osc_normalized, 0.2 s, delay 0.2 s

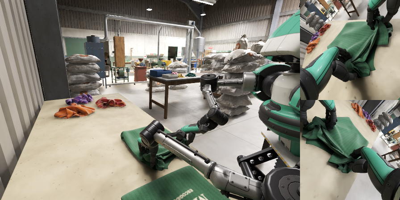R 433 39 847, 7 -3 -100, 93 -37 8, 3, tips 18 53 121, 21 72 125, 4 70 125, -13 66 121, -28 69 109. L 564 172 849, 3 -6 -100, -42 91 -6, 55, tips 15 -12 124, 21 -82 125, 4 -82 125, -13 -82 122, -27 -84 109. Base. Camera 411 680 1268, 29 -91 -29, -95 -31 1

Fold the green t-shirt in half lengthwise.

[0.000, 0.000, 0.000, 0.000, 0.000, 0.000, 1.00, 0.000, 0.000, 0.000, 0.000, 0.000, 0.000, 0.000, 0.000, 0.000, 0.000, 0.000, 0.000, 0.000, 0.000, 0.000, 0.002, 0.001, 0.056, 0.000, 0.000, 0.000, -0.16, 0.000, 0.000, 0.000, 0.000, 0.000, 0.000, 0.000, 0.000, 0.000, 0.000, 0.000, 0.000, 0.000, 0.000, 0.000, 0.000, 0.000, 0.000]
